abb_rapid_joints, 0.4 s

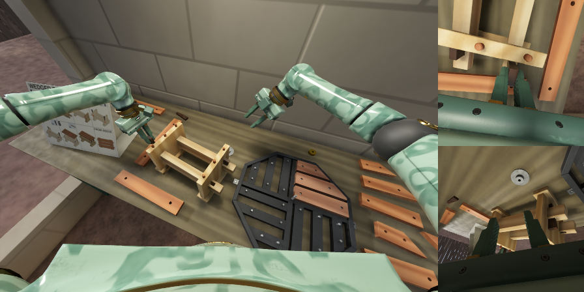R joints 75 30 -72 67 126 -86 109, 568 -116 203, -1 57 -82, -82 -48 -32, 40. L joints 86 51 -94 86 125 -93 -58, 486 285 171, -10 -17 -98, -87 50 0, 10. Torso joints 408. Base. Camera 117 2 617, 61 2 -79, 3 -100 0
T_ROB_R: MoveAbsJ [74.6,29.9,-72.2,66.8,126.3,-85.7,109.4], vmax, fine, tool0;
T_ROB_R: g_MoveTo 40.2;
T_ROB_L: MoveAbsJ [85.6,50.7,-94.5,86.4,124.9,-92.8,-58.3], vmax, fine, tool0;
T_ROB_L: g_MoveTo 10.5;
Set_torso [407.8];
Set_base [0.0,0.0,0.0];

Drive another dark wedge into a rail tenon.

T_ROB_R: MoveAbsJ [74.7,29.6,-72.2,66.3,126.4,-85.9,109.3], vmax, fine, tool0;
T_ROB_L: MoveAbsJ [83.7,50.0,-94.8,86.1,121.8,-90.8,-58.5], vmax, fine, tool0;
T_ROB_L: g_MoveTo 0.0;
Set_base [0.1,0.0,0.0];
